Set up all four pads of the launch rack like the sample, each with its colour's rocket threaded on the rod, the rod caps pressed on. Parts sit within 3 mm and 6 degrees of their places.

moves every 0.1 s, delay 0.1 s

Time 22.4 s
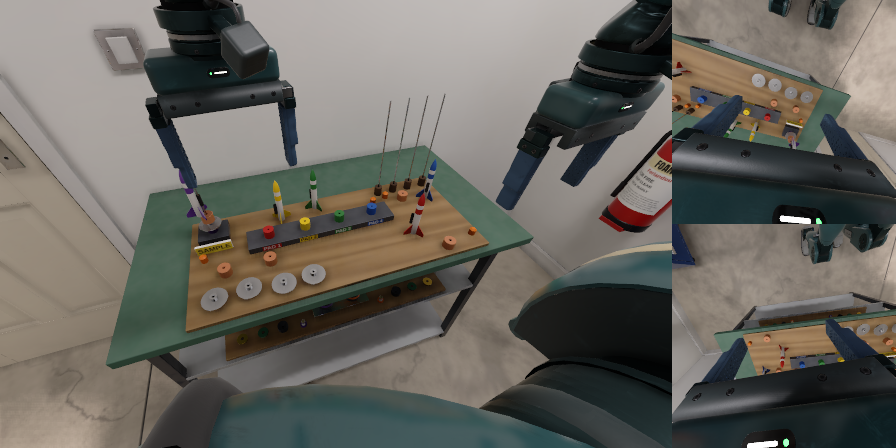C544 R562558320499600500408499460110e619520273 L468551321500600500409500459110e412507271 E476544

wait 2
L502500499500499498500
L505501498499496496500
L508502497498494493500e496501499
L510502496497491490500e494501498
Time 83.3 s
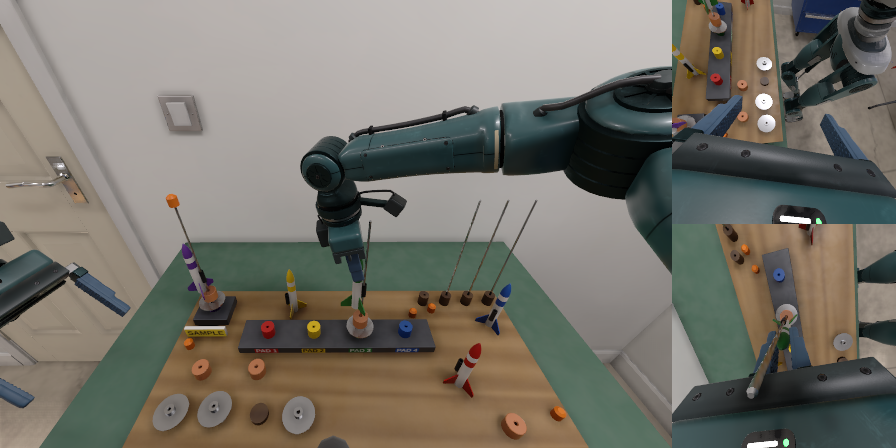C535 R506598340523597502502502400017e559524308 L417586297569571483476500403110e362548233 E500535

R500511500
R500505500
hold
hold
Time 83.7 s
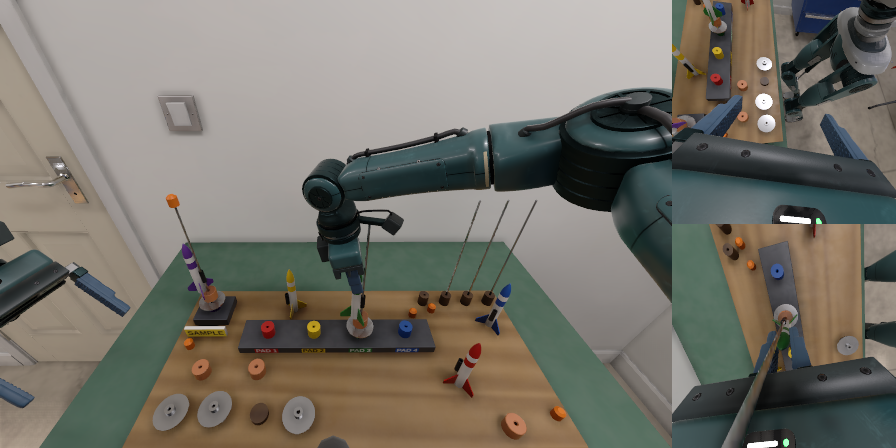C535 R506602340523597503502502400017e558526308 L417586297569571483476500403110e362548233 E500535

R500501500500499500517
hold
hold
hold
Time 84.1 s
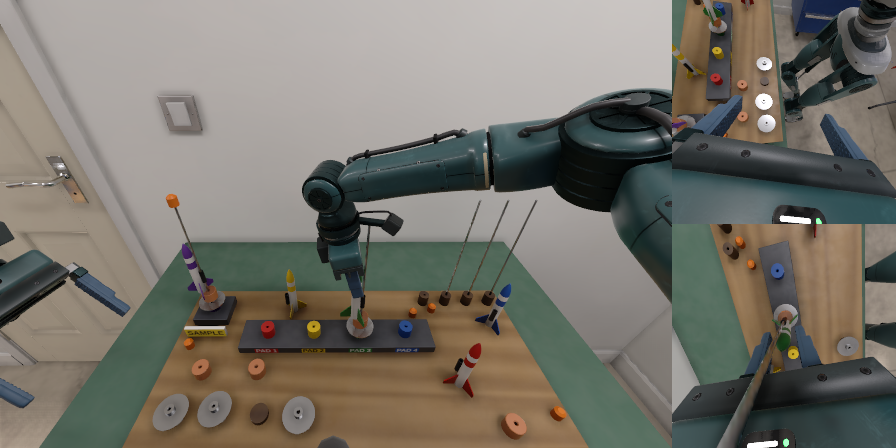C535 R506603340523597503503502400034e558526308 L417586297569571483476500403110e362548233 E500535

R500498501
R500492501
R500484500
R500473500
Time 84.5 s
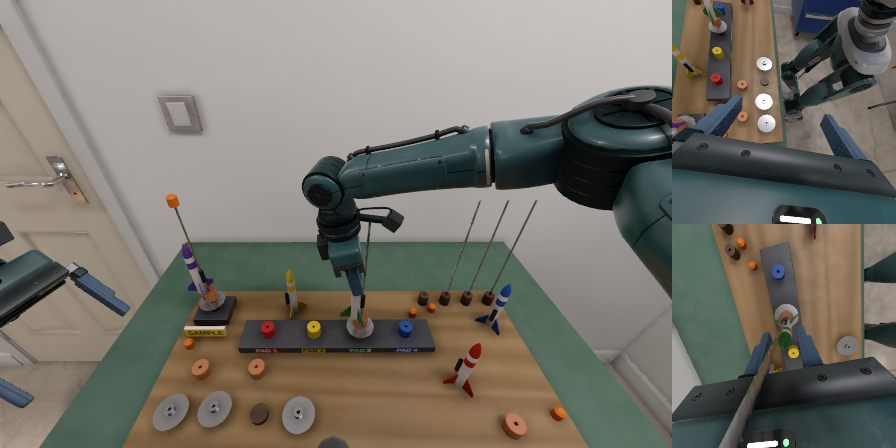C535 R506599340523597503503502400034e559525308 L417586297569571483476500403110e362548233 E500535

R501464500
R506462500e507480492
R514466500e513481491
R529471501e524484490
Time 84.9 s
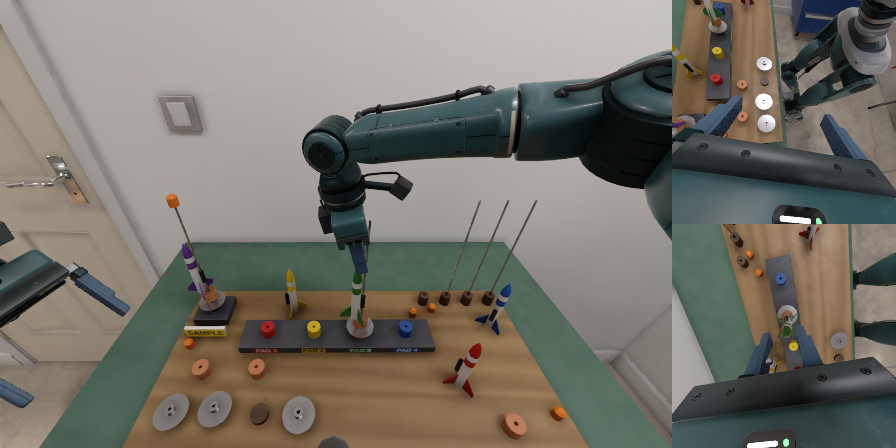C535 R509584340523597503503502400034e562517305 L417586297569571483476500403110e362548233 E500535

R542474503500498498500e533487488
R550480504500490493500e531489487
R552488506501483487500e526490487
R550501509504477483500e520494490
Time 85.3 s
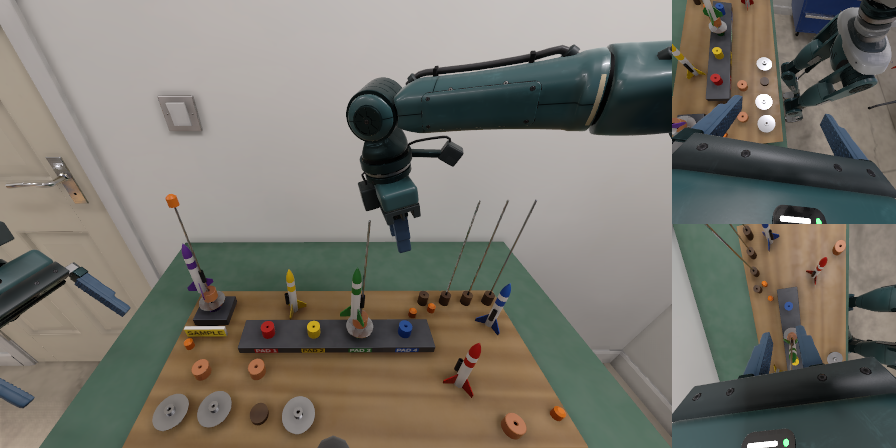C535 R529575342532595507517502401034e576512299 L417586297569571483476500403110e362548233 E500535

R545514512505474481500e517499493
R537530515506474482500e512507499
R528540518507477485492e507512504
R522546518508480487500e505520508
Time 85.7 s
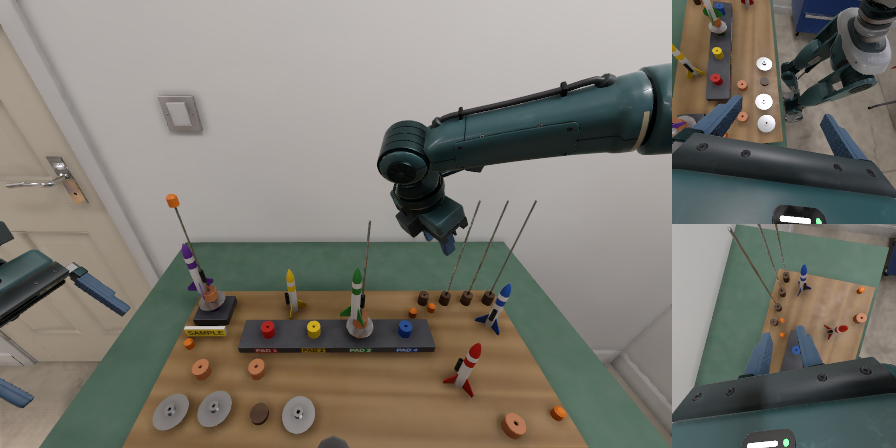C535 R546586348548582531552501415030e581514298 L417586297569571483476500403110e362548233 E500535

R519547518507483490500e509532510
R519549519506487493500e514544510
R519547519505491495500e515546507
R519544517504494497500e514541503
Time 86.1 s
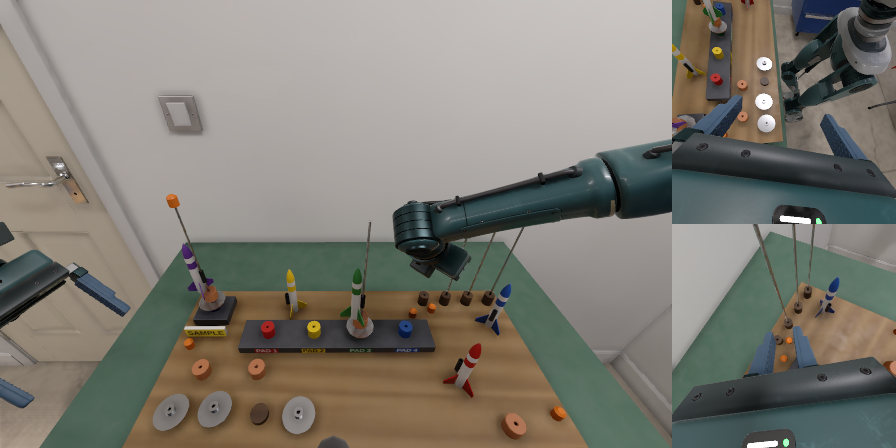C535 R555607356550572548569500427026e586531302 L417586297569571483476500403110e362548233 E500535

R519540515503496498500e510534501
R515529512e509528499
R510518507e507518498
R505508503
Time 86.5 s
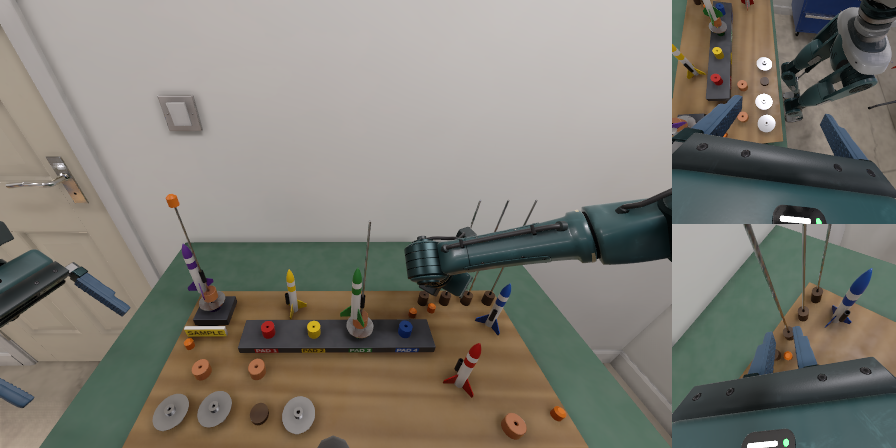C535 R561620361550570551571500430026e590543302 L417586297569571483476500403110e362548233 E500535

hold
hold
hold
R502503503
R505507506
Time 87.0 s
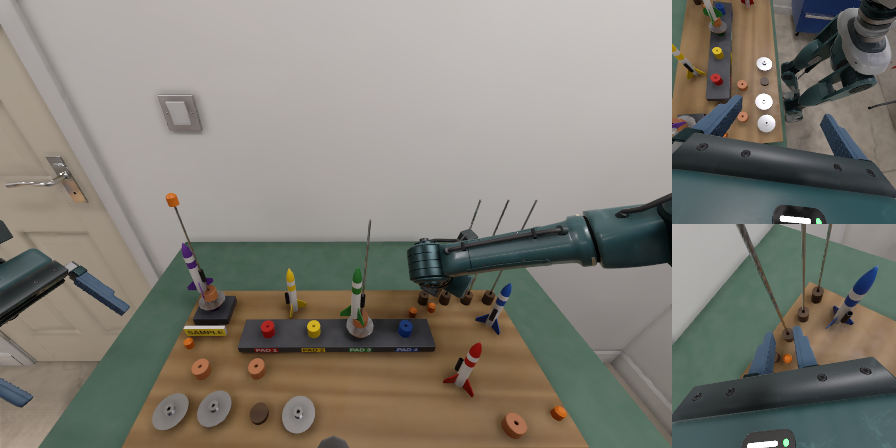C535 R562621362550570551571501430026e590543302 L417586297569571483476500403110e362548233 E500535

R508512508
R510515509
R509513509
R506509506
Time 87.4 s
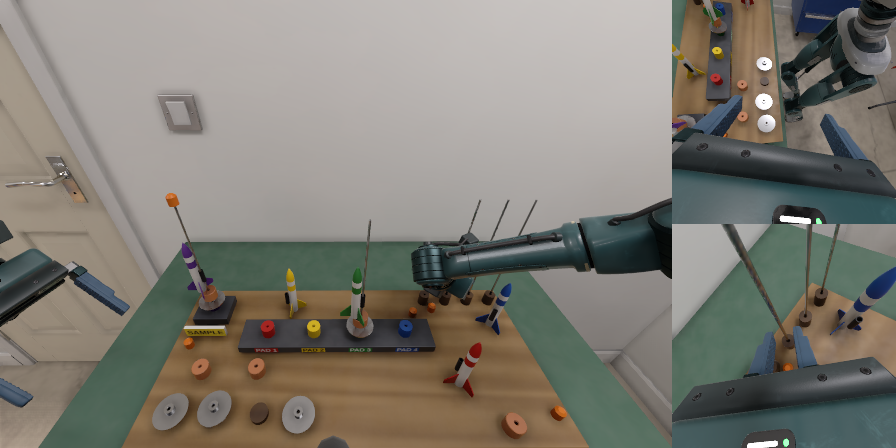C535 R566627366550570551571500430026e590547302 L417586297569571483476500403110e362548233 E500535

R503504503
hold
hold
R500500500500500500474
hold
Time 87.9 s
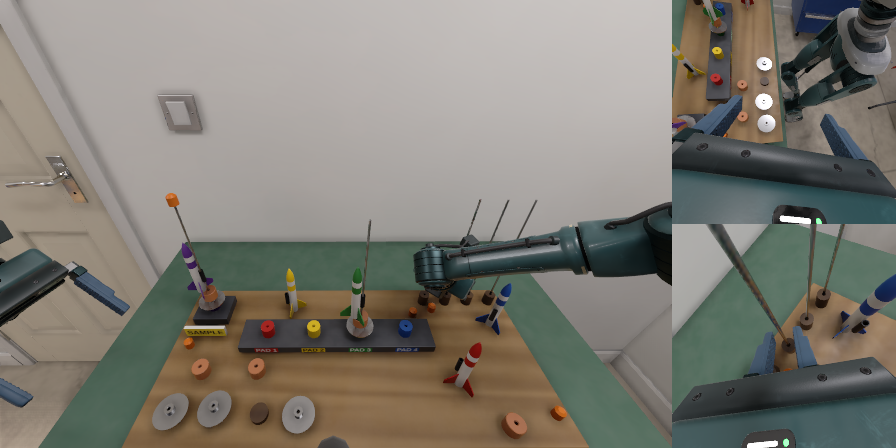C535 R567628367550570551571500430026e590547302 L417586297569571483476500403110e362548233 E500535

hold
hold
hold
hold
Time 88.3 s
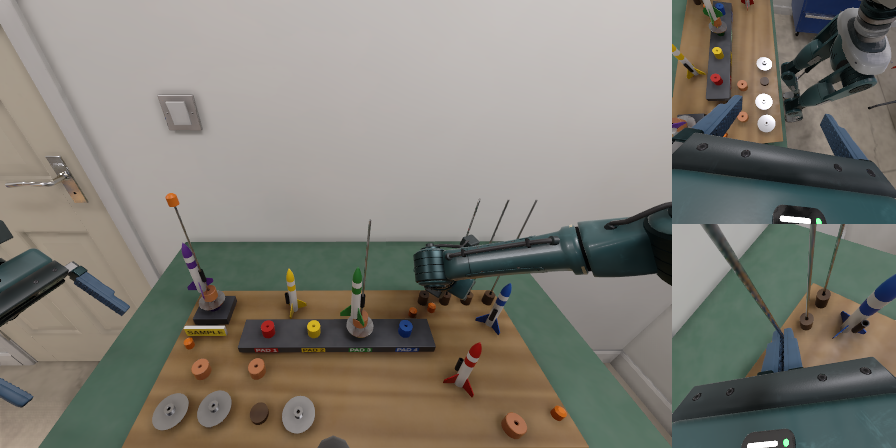C535 R567628367550570551571500430002e590547302 L417586297569571483476500403110e362548233 E500535

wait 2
R500493500
R500485500
R500474500
R499468499
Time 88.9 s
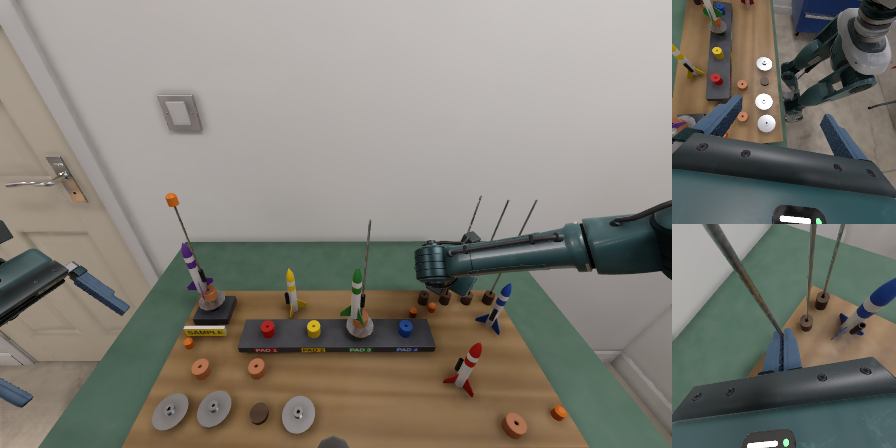C535 R567623366550570551571500430002e592544301 L417586297569571483476500403110e362548233 E500535

R495473496500499500500
R491483489500498500500
R481490479500495500500
R472493471500492500500e499492500
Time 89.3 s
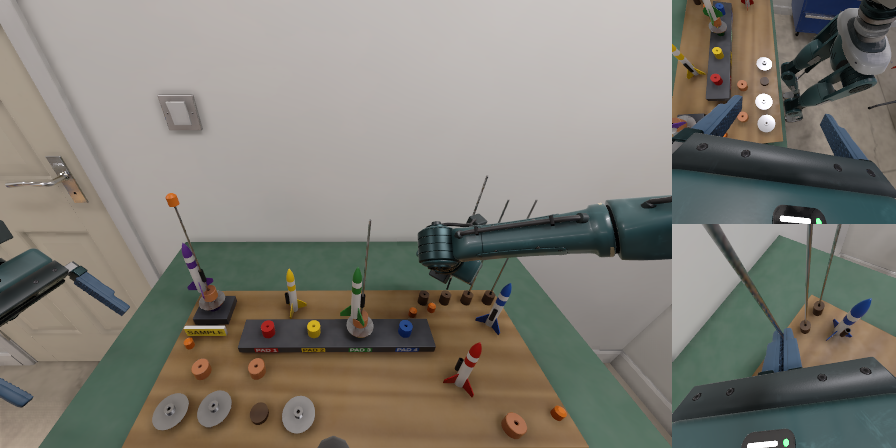C535 R564613363548570553573501432002e594539300 L417586297569571483476500403110e362548233 E500535

R465495466500489500500e493492503
R461496464500488500500
R458496464499489500500
R457496466499489500500
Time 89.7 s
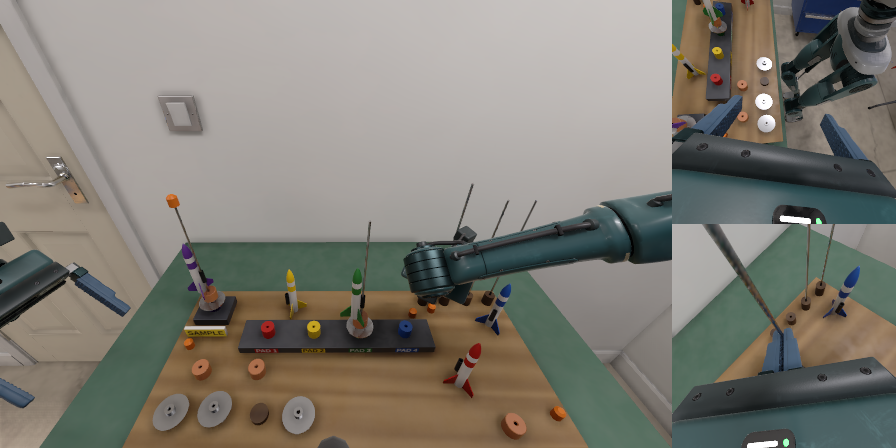C535 R548612348539570560583501445002e590537302 L417586297569571483476500403110e362548233 E500535

R455497469500489500500
R453497471500489500500
R451496475500488500500
R449497478500487500500e460500512
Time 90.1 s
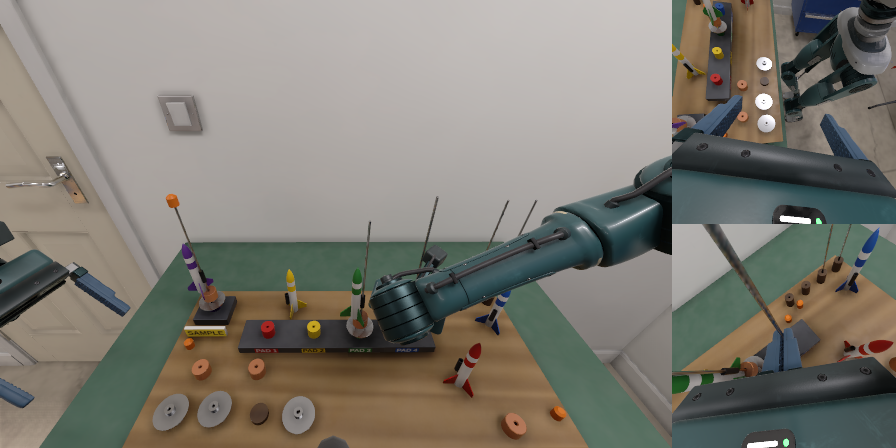C535 R528610334529570565591500459002e576538307 L417586297569571483476500403110e362548233 E500535

R446498485500486500500e458499510
R445499493500485500500
R445502504499483500500
R447504513500483501500
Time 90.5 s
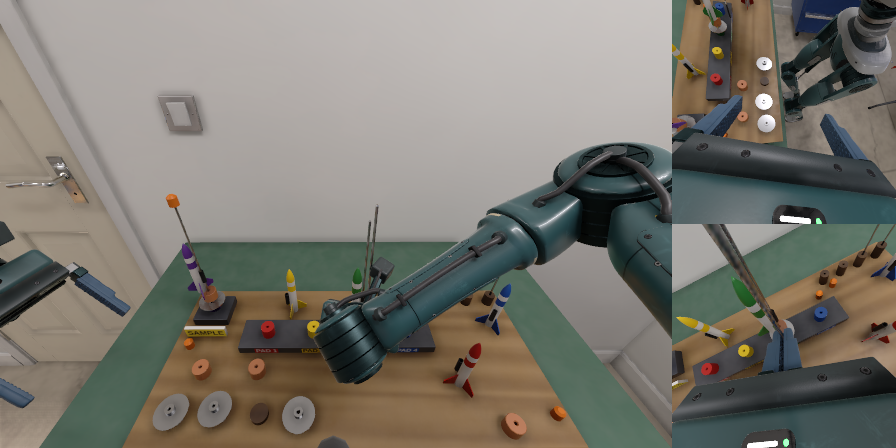C535 R504610329515570570598500480002e559538311 L417586297569571483476500403110e362548233 E500535

R454507522500485501500
R464511527500489500500
R477511524500493500500
R488509516
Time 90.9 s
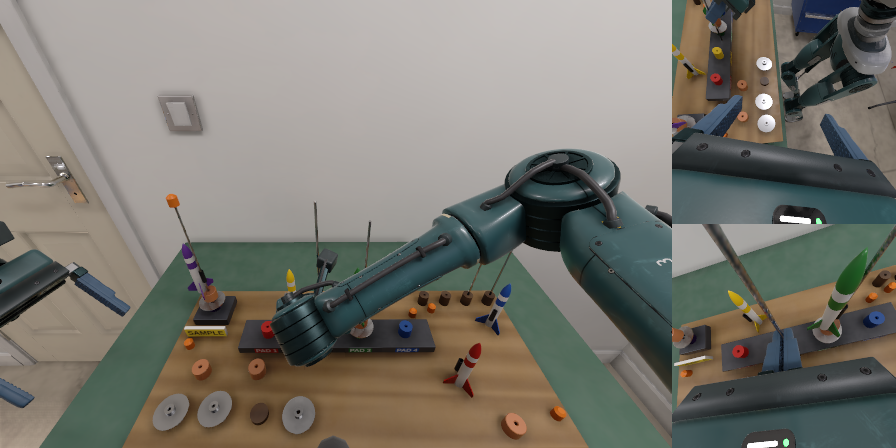C535 R486613338501570571600499499002e551541311 L417586297569571483476500403110e362548233 E500535

R496505508
hold
hold
R501502500
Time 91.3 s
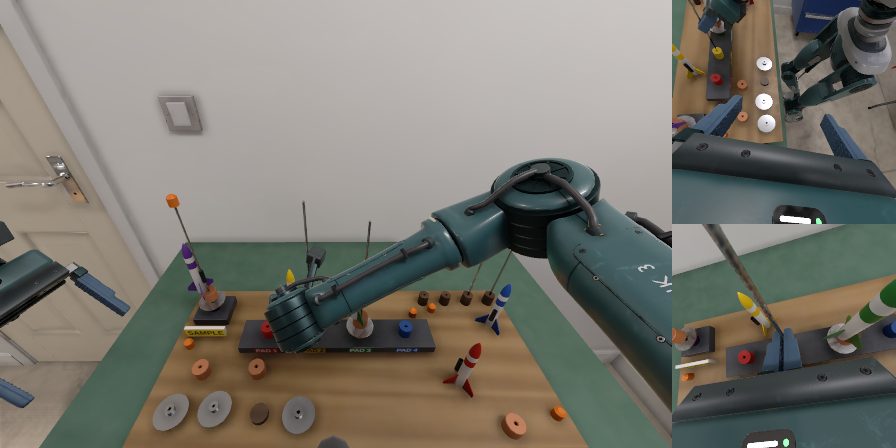C535 R484615341500570571600500501002e550542311 L417586297569571483476500403110e362548233 E500535

R501504500
R500505500
R500506500
R500506500
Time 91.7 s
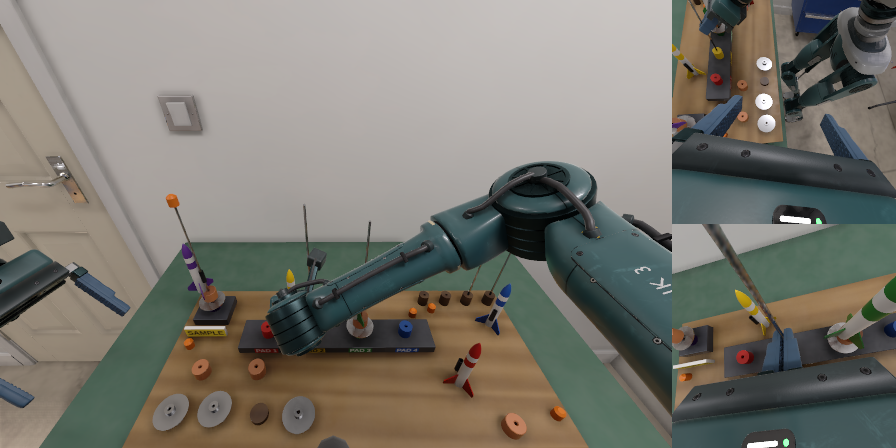C535 R484617341500570571600500501002e550544311 L417586297569571483476500403110e362548233 E500535

R500506500
hold
R500501500
hold
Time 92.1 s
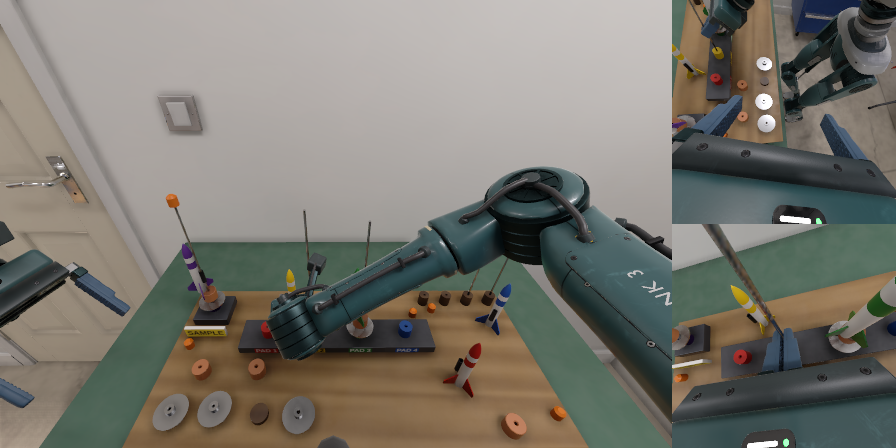C535 R484618341500570571600499501002e550545311 L417586297569571483476500403110e362548233 E500535

hold
R500505500
R500509500
R500511500
R500510500
R500506500
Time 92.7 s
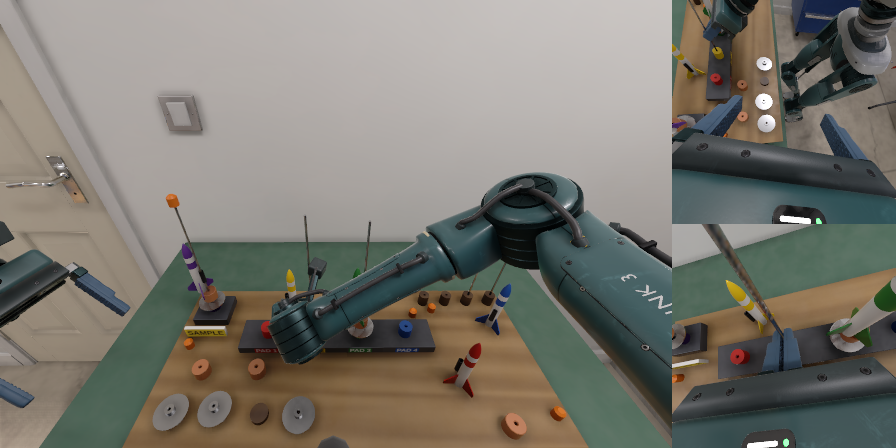C535 R484622341500570571600500501002e549548311 L417586297569571483476500403110e362548233 E500535

R500502500
hold
hold
R500501500500500500524
hold
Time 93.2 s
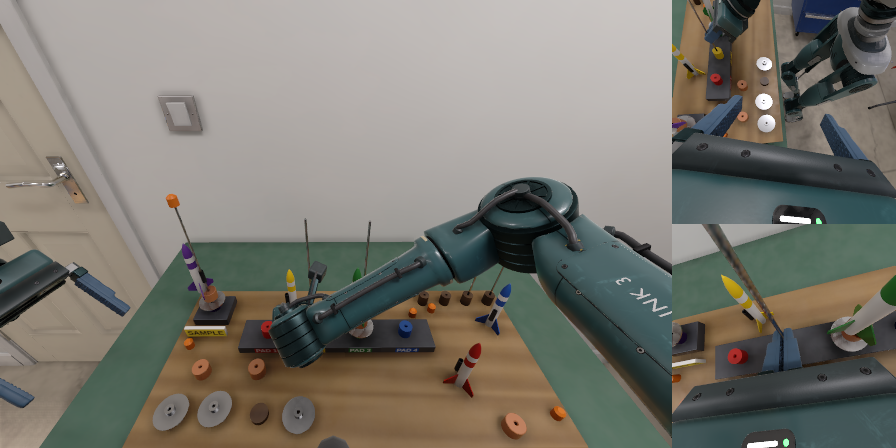C535 R484623341500570572600499501004e549548311 L417586297569571483476500403110e362548233 E500535

hold
hold
hold
hold
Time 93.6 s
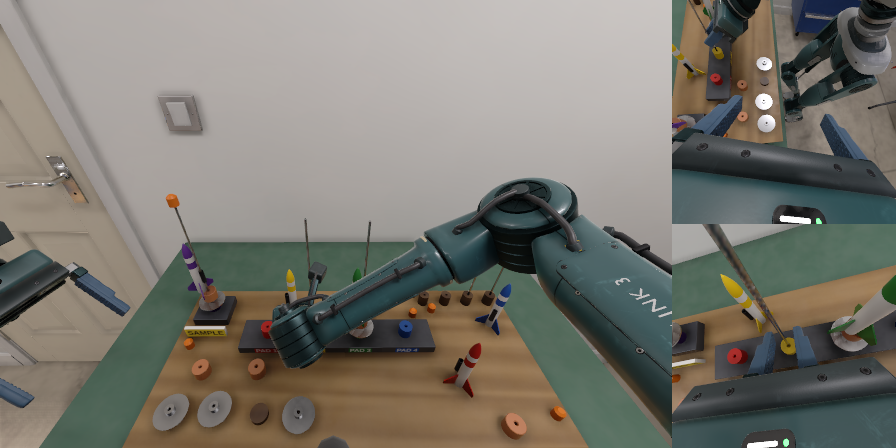C535 R484623341500570572600499501026e549548311 L417586297569571483476500403110e362548233 E500535

R500497498
R500493493
R500489488500499500500
R500486484500498500500
R499489484500491500500
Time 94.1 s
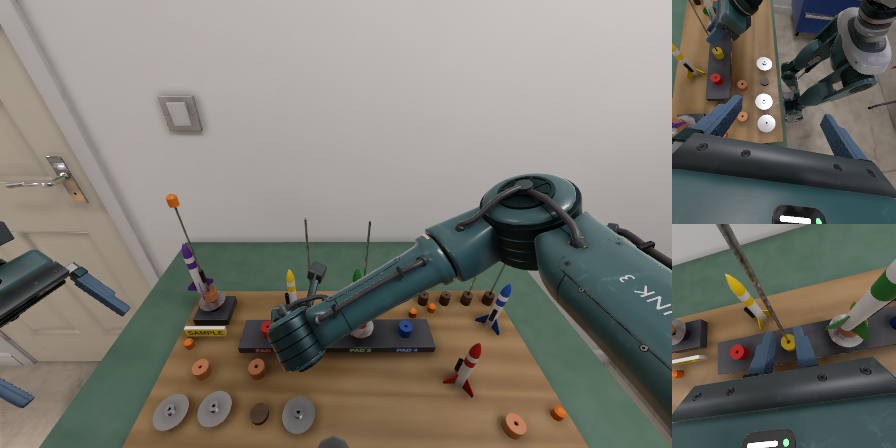C535 R484620337499570572600499502026e550545311 L417586297569571483476500403110e362548233 E500535

R497496485500481500500e515486500
R496504483500473500500
R497509478500468500500
R498513472499465500500
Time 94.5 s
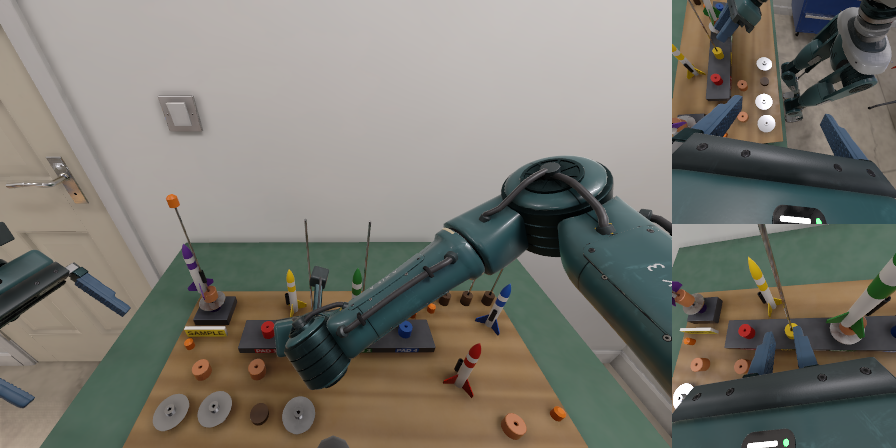C535 R482619330477570568595499532026e558541311 L417586297569571483476500403110e362548233 E500535

R500515468499464500500
R501518464500463500505
R503520462500463501500
R504519462499466500500
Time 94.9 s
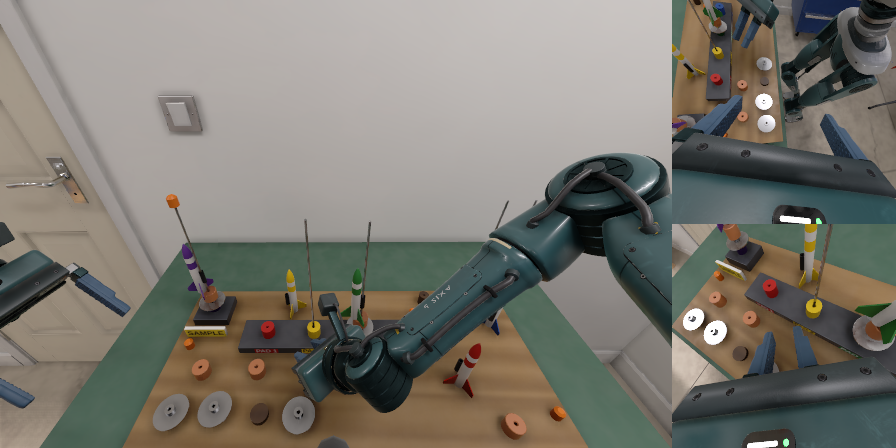C535 R483627316446570546564498577031e570542309 L417586297569571483476500403110e362548233 E500535

R505516465499469500500
R504512472500477500500
R503509480500486500500
R501505488500494500500
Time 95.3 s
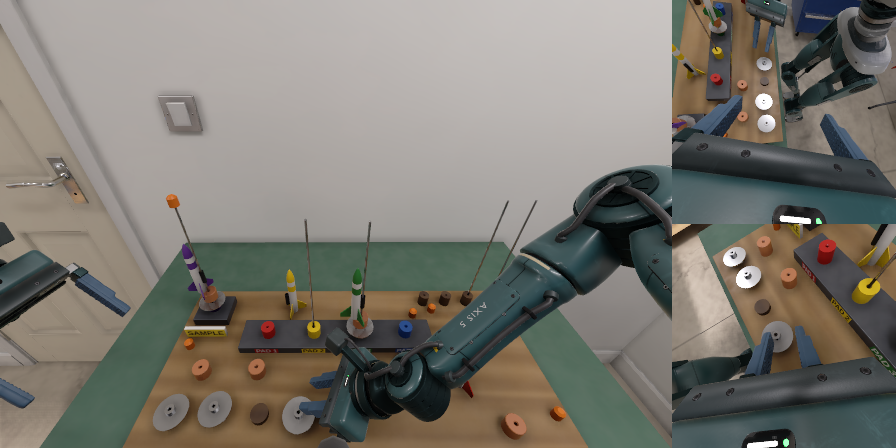C535 R485633302433571521528498596031e575544308 L417586297569571483476500403110e362548233 E500535

R500502496499498500500
R500500499
hold
hold
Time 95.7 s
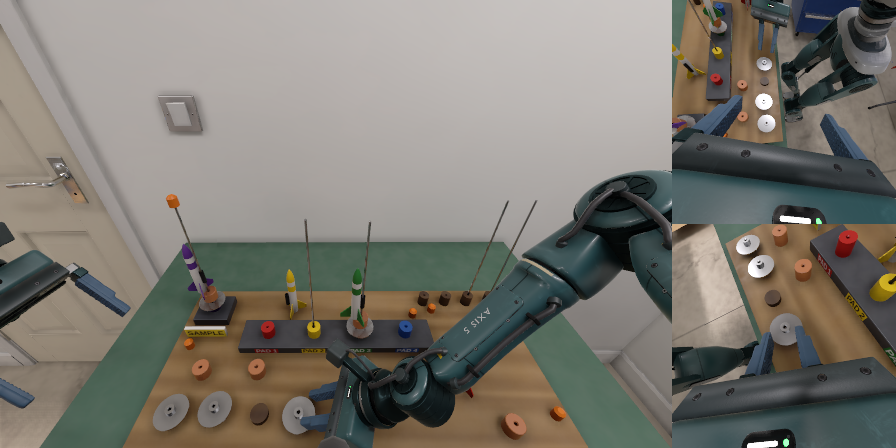C535 R485634300432571518524499597031e575545308 L417586297569571483476500403110e362548233 E500535

R496504502
R492508503
R488512503
R486514503
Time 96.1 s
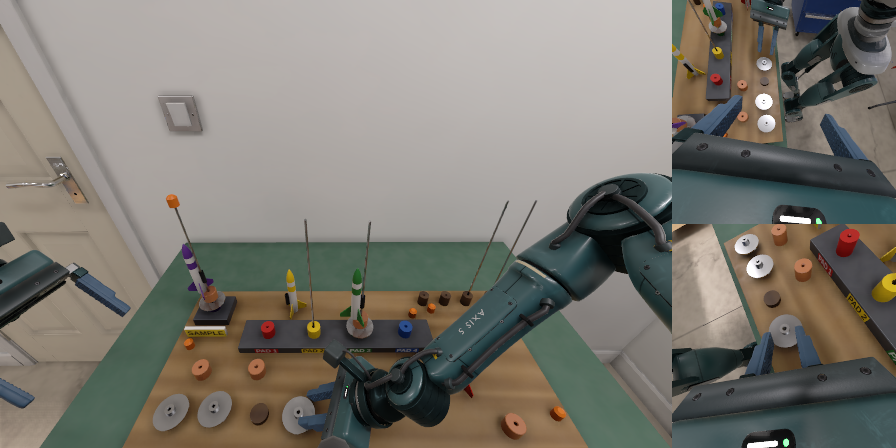C535 R483636301432571518525499597031e572548309 L417586297569571483476500403110e362548233 E500535

R487512503
R491509502
R495505501
R499502501501500500500
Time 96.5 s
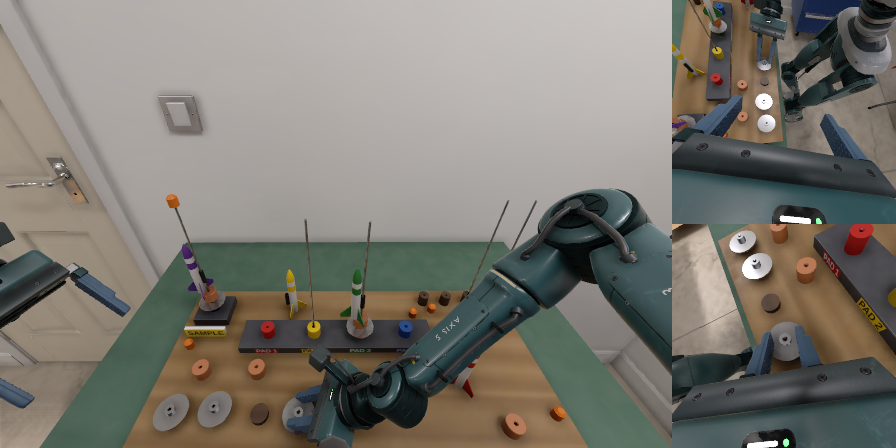C535 R478641302432571518525499597031e568552310 L417586297569571483476500403110e362548233 E500535

hold
R500500500500500500469
hold
R500500500
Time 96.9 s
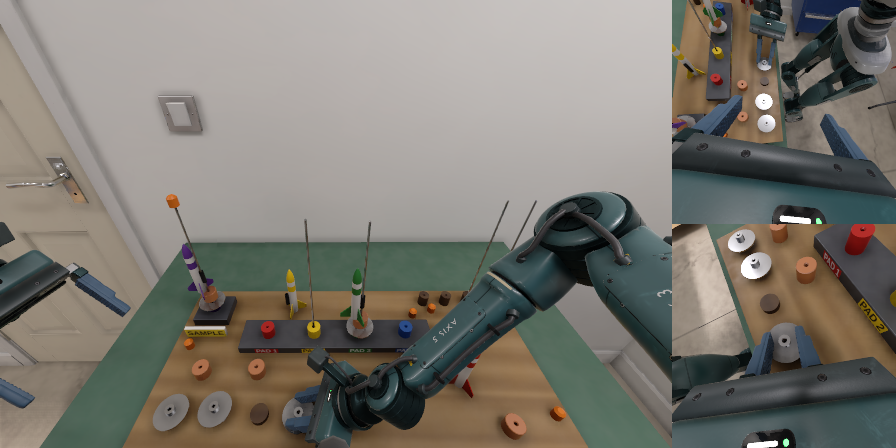C535 R478641302432571518524498597024e568552310 L417586297569571483476500403110e362548233 E500535

hold
hold
hold
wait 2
R500493500
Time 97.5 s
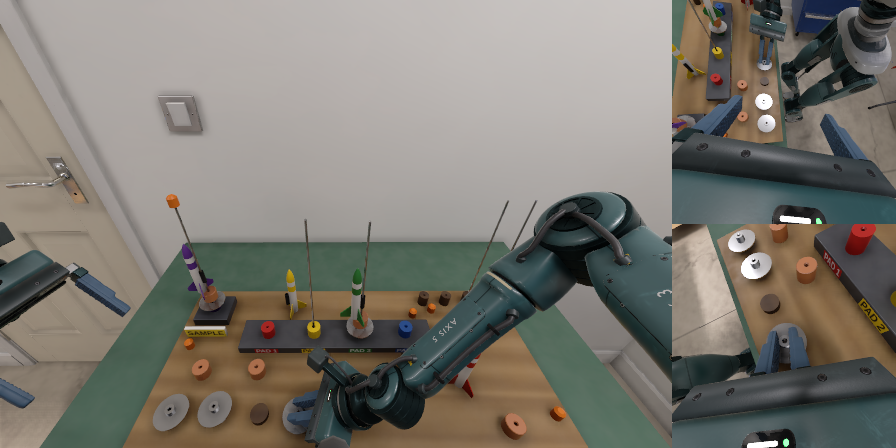C535 R478641302432571518524498597015e568552310 L417586297569571483476500403110e362548233 E500535

R500484501500501500500
R503471505500505500500
R506461509500510500500
R509453515500516500500
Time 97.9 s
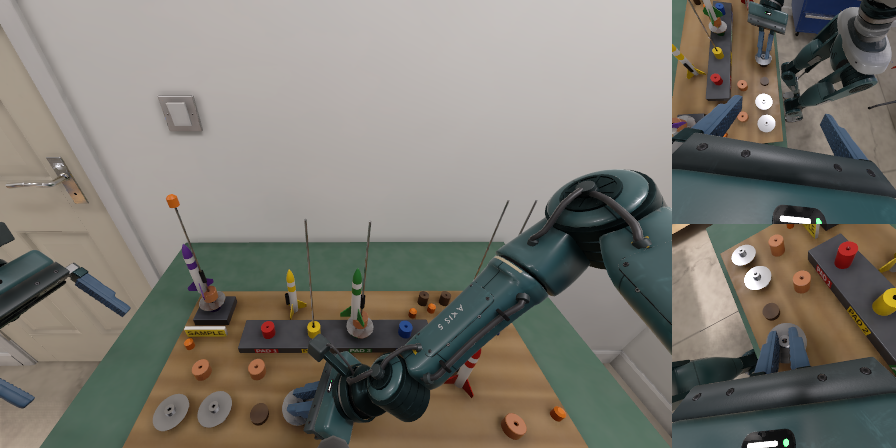C535 R479630304434571524532498595015e569541309 L417586297569571483476500403110e362548233 E500535

R512451520500520500500
R514451523500522500500
R514451523500523500500
R514451523500523500500
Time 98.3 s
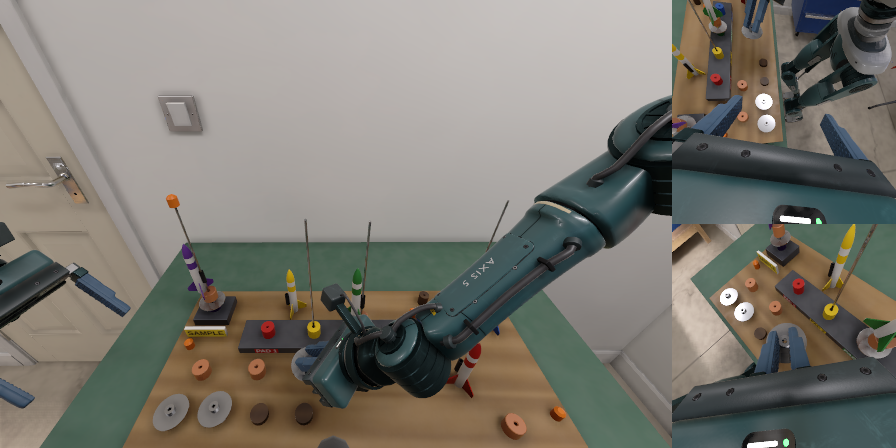C535 R485608313444570543560499580015e571521304 L417586297569571483476500403110e362548233 E500535

R514451524500523500500
R515451524500523500500
R515451523500524500500
R515451523500525500500
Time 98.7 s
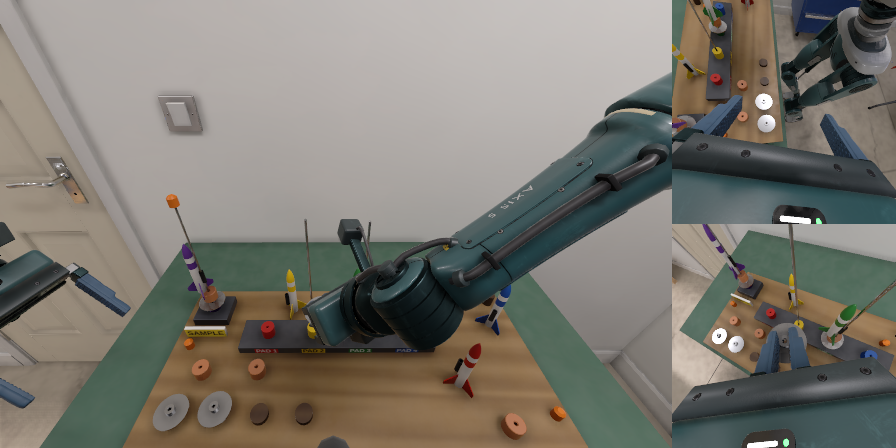C535 R491586323462570560584500554015e571501293 L417586297569571483476500403110e362548233 E500535

R514451521500524499500
R513454517500518499500
R511458514500512500500
R508468511
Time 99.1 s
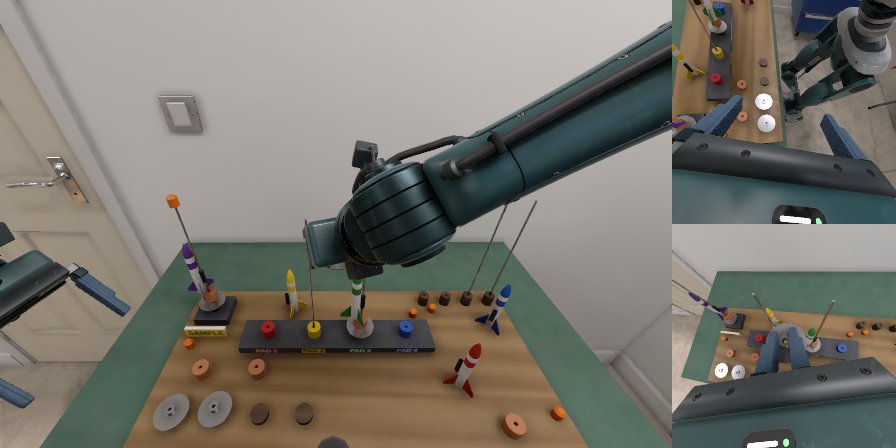C535 R497563332480570569596500528015e572489282 L417586297569571483476500403110e362548233 E500535

R505480507500502500500
R502491503
hold
hold
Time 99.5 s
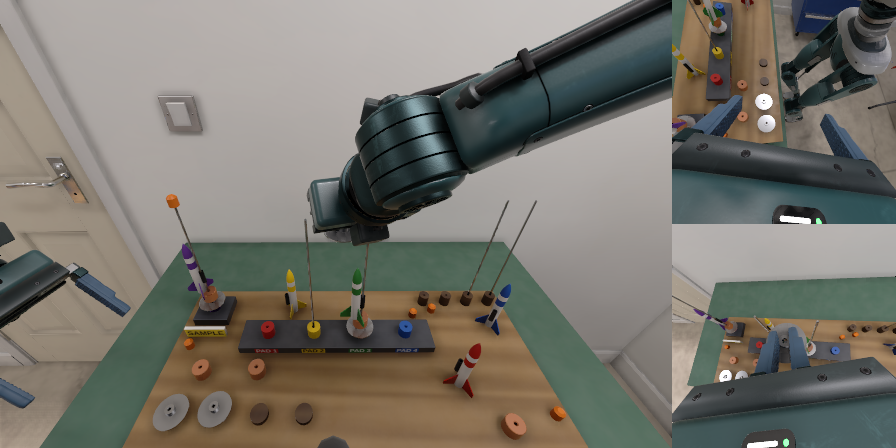C535 R498560333481570569596500527015e574488279 L417586297569571483476500403110e362548233 E500535

hold
hold
hold
R500501500
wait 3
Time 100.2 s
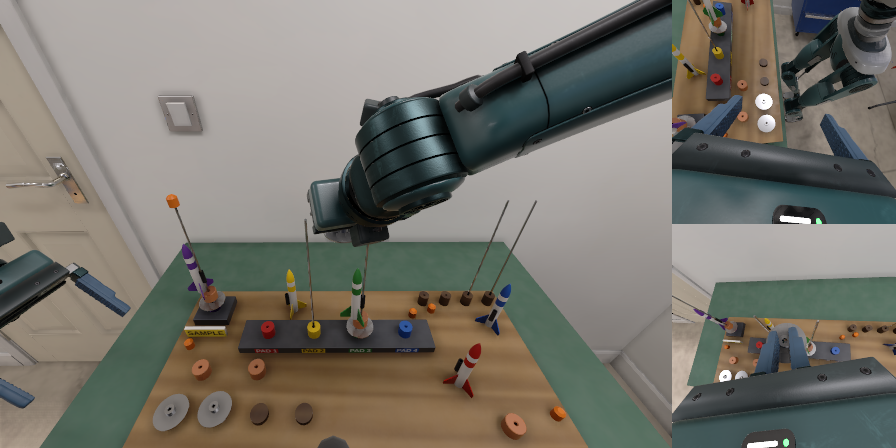C535 R498560333481570569596500527015e574488280 L417586297569571483476500403110e362548233 E500535

R495500503
R488501508
R480501513
R475501517e475503510
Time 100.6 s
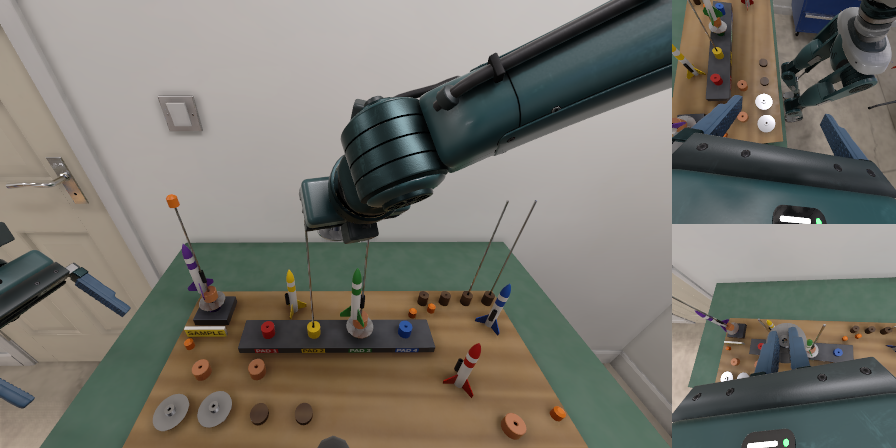C535 R493560336481570569596500527015e569489282 L417586297569571483476500403110e362548233 E500535

R476501518e475504510
R480501515e480504509
R486501510
R492500506
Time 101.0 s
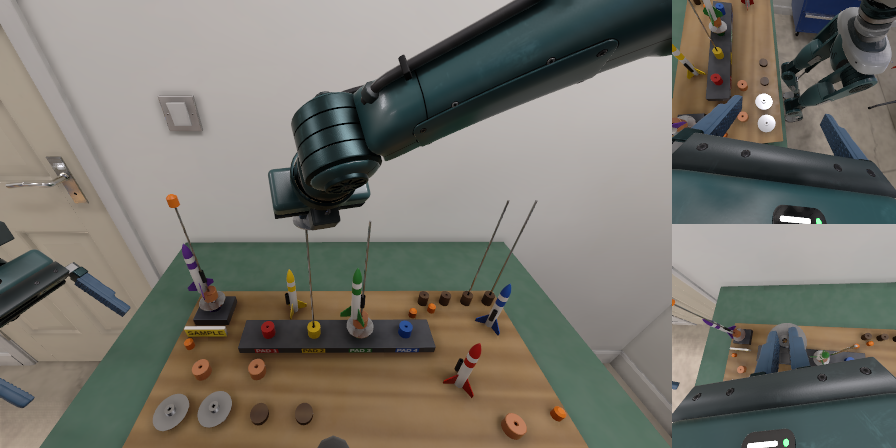C535 R484561342481570569596500527015e560490286 L417586297569571483476500403110e362548233 E500535

R496499503
R498500501
R499503500
R500505500
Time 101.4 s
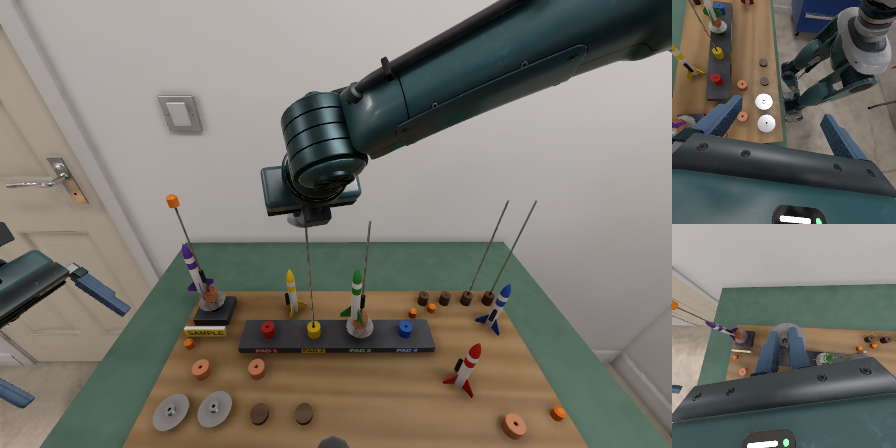C535 R483561343481570569596500527015e559491287 L417586297569571483476500403110e362548233 E500535

R500506500
R500506500
hold
hold
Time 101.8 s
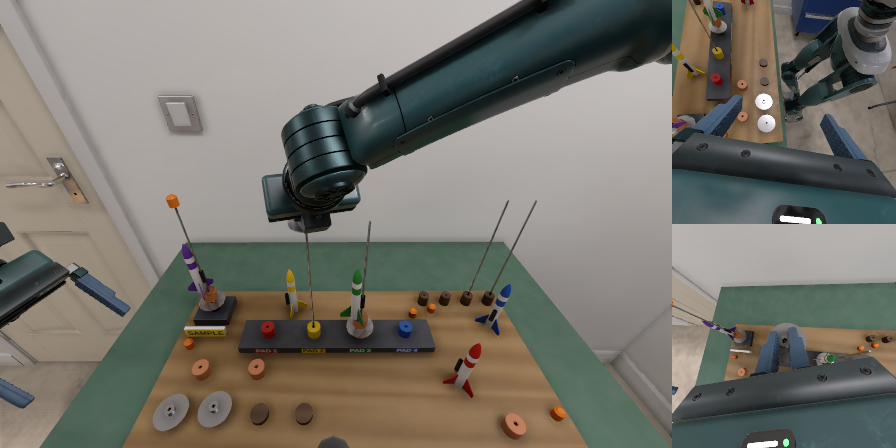C535 R483563343481570569596500527015e559492288 L417586297569571483476500403110e362548233 E500535

hold
hold
hold
R500499500
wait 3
R500506500
R500514499
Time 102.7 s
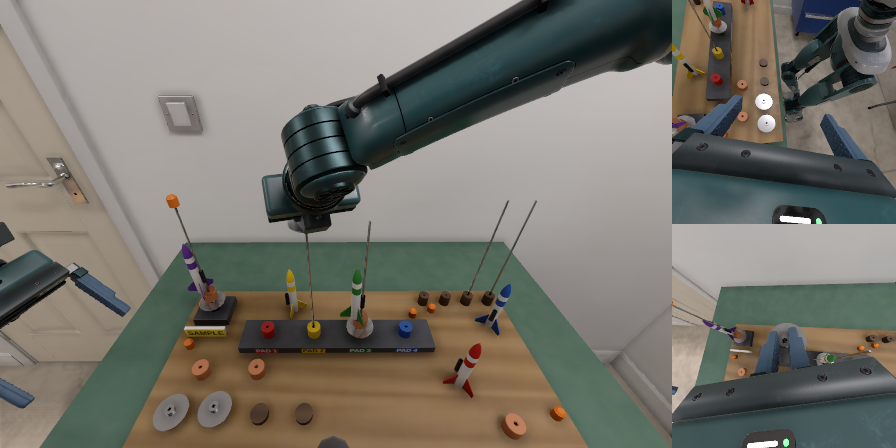C535 R483563343481570569596500527015e559492288 L417586297569571483476500403110e362548233 E500535

R500527498
R500539498
R501547497e485519516
R501550496
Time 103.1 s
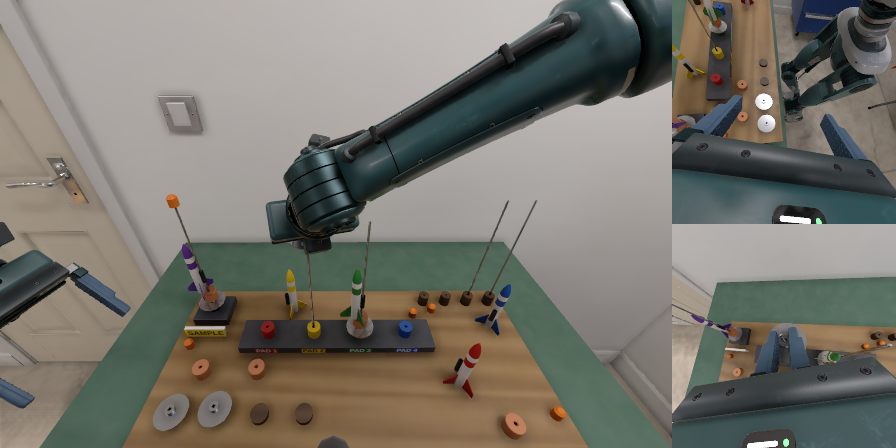C535 R483577342481570569596500527015e554498293 L417586297569571483476500403110e362548233 E500535

R500551497
R500552498
R500552500
R500551500
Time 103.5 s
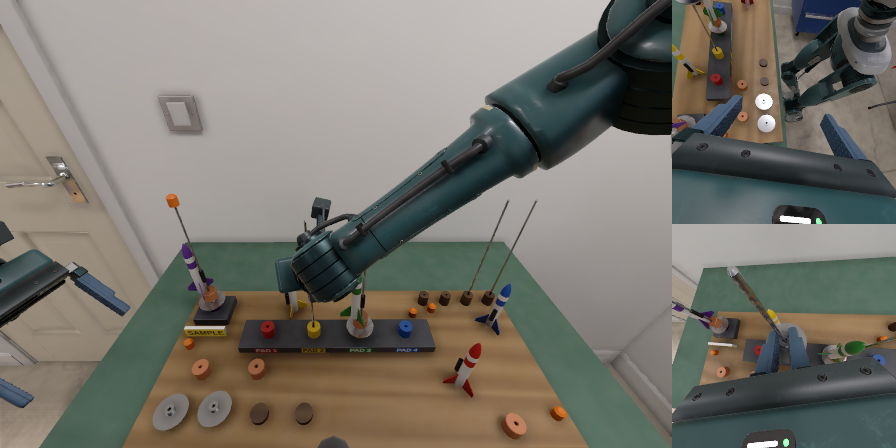C535 R483600342481570569596500527015e548512302 L417586297569571483476500403110e362548233 E500535

R500551500e498550520
R500550499e509561520
R501545500e514560515
R501536500e512551508
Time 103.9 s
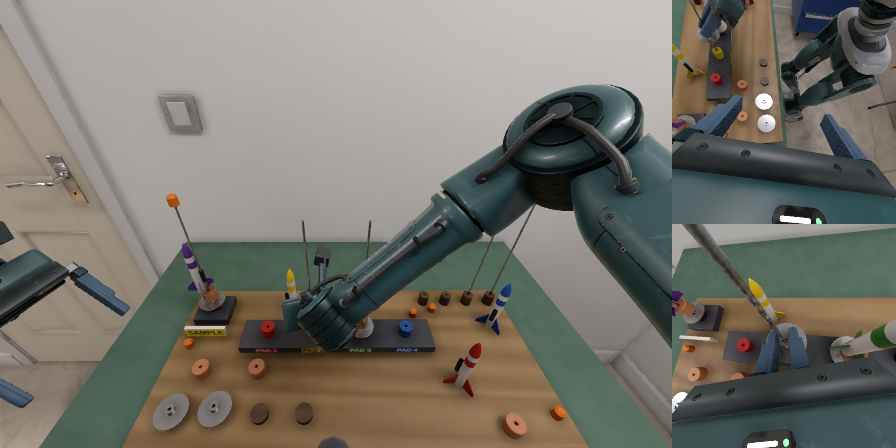C535 R483622342481570569596499527015e550536310 L417586297569571483476500403110e362548233 E500535

R500524500e509536504
R500514500e506521501 Le500499500
Re503510501
R500502499
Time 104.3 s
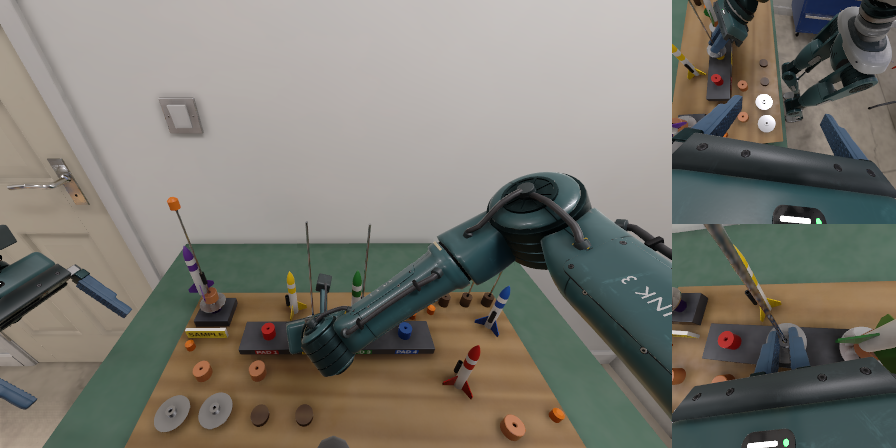C535 R483632342481570569596499527015e552547311 L417587297569571483476500403110e362548233 E500535

hold
hold
hold
R500501500500500500516
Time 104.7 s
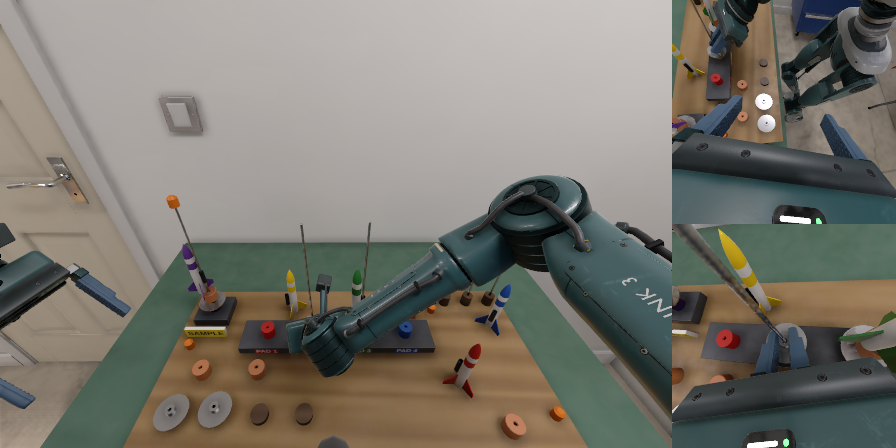C535 R483632342481570569596499527015e553547311 L417587297569571483476500403110e362548233 E500535

hold
hold
hold
R501500500
